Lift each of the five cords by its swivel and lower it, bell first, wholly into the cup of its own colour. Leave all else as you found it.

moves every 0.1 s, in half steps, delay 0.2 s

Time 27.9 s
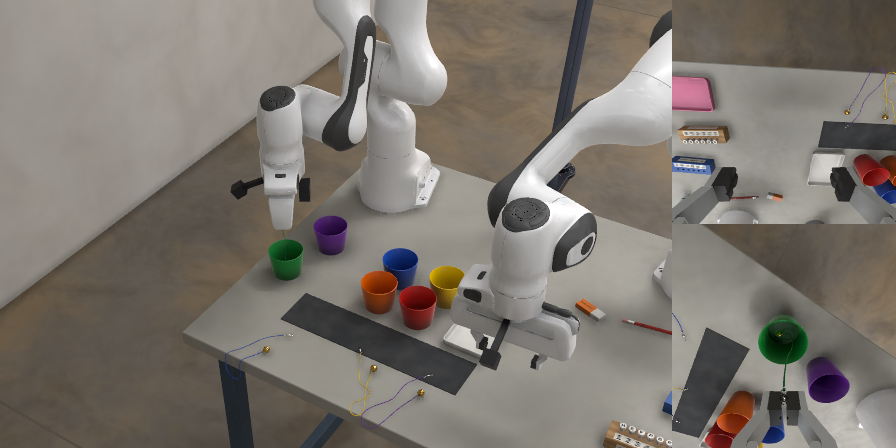C539 R467811643500600501504499600004e515677701 L564788523500600500413500549080e649689593

R500584500
R500560500498500501510
R500532500498500501506
hold
hold
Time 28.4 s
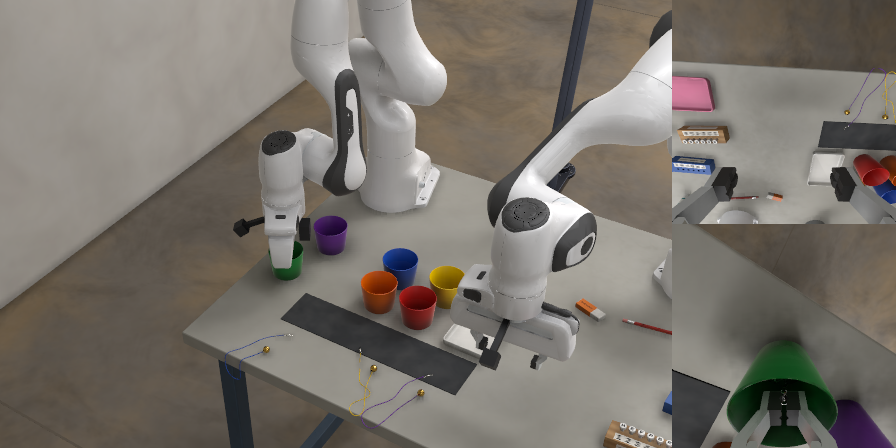C539 R466833643500600500505500600004e501685682 L563788523500600500413500549080e649689593

hold
hold
hold
hold
hold
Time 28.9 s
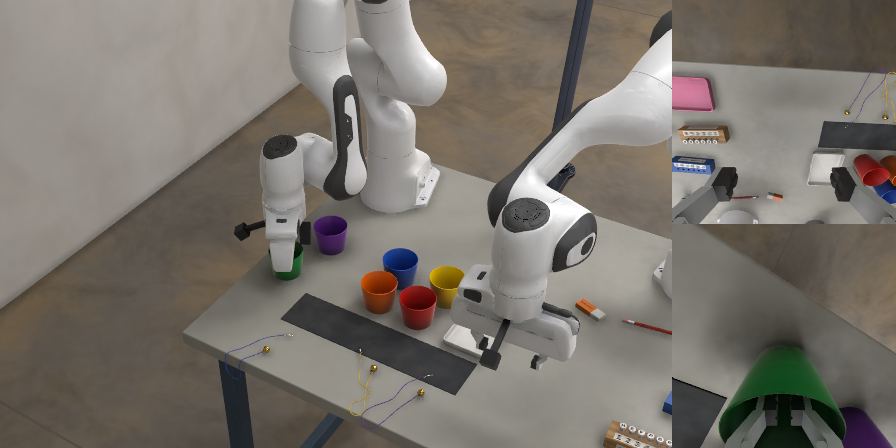C539 R466833643500600500504500600010e501685682 L564788523500600500413500549080e649689593

hold
hold
hold
hold
R500478500
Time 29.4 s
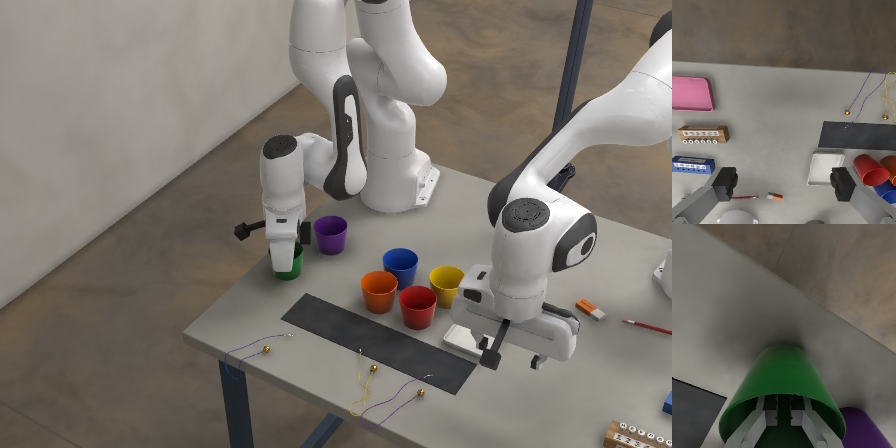C539 R466833643500600500504500600010e501685682 L564788523500600500413500549080e649689593

R499456496500500500506
R499436476
R503434455502500499500
R502446428
R504470411 L500500500
